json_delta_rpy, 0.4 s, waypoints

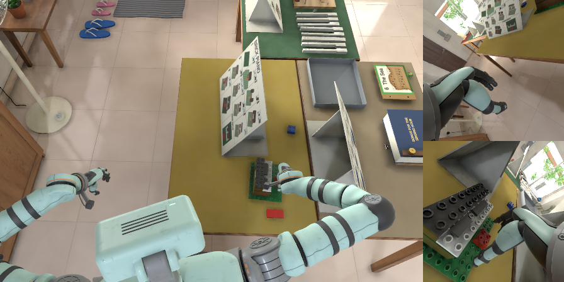R 408 -436 830, 0 0 -100, 95 -33 0, 59, tips 12 -11 103, 13 86 105, 5 37 63. L 447 201 959, 0 0 -100, -82 57 0, 39, tips 12 -13 104, 18 -65 105, 3 -65 105. Base. Camera -76 -69 2014, 50 -10 -86, -20 -98 0

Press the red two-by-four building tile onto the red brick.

{"right": {"position": {"x": -4.3, "y": 2.6, "z": 22.5}, "rotation": {"roll": 0.0, "pitch": 0.0, "yaw": 1.0}, "grip": 0.66, "thumb": {"thumb_x": 0.6, "thumb_y": 8.3, "thumb_z": 0.1}, "index": {"index_x": 0.0, "index_y": -5.1, "index_z": -1.0}, "middle": {"middle_x": 0.0, "middle_y": 0.0, "middle_z": -0.5}}, "left": {"position": {"x": 0.1, "y": 0.0, "z": -0.1}, "grip": 0.49, "thumb": {"thumb_x": 0.2, "thumb_y": 0.3, "thumb_z": 0.0}, "index": {"index_x": 0.0, "index_y": -0.5, "index_z": 0.0}, "middle": {"middle_x": 0.0, "middle_y": -0.7, "middle_z": 0.3}}, "base": {"forward": 0.0, "left": -0.1, "turn_left": 0.0}}
